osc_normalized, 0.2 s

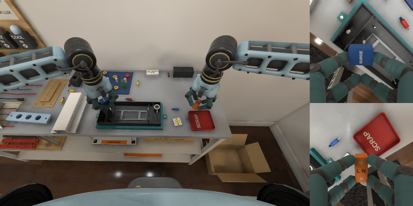R 417 -171 951, 0 0 -100, -58 -82 0, 15, tips 19 -16 130, 19 15 130, -19 15 130, -19 -16 130. L 417 195 946, 0 0 -100, 64 -77 0, 28, tips 19 22 130, 19 -23 131, -19 -7 126, -19 6 126. Base. Head 0 55. Camera 126 1 1368, 57 0 -82, 0 -100 0

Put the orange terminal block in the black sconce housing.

[0.001, -0.002, 0.003, 0.004, 0.002, 0.002, 0.99, 0.000, 0.000, 0.000, 0.000, 0.000, 0.000, 0.000, 0.000, 0.000, 0.000, 0.000, 0.000, 0.018, -0.103, 0.011, 0.001, -0.012, -0.509, 0.76, 0.000, 0.000, 0.000, 0.000, 0.000, 0.000, 0.000, 0.000, 0.000, 0.000, 0.000, 0.000, 0.000, 0.000, 0.000, 0.000, 0.000]
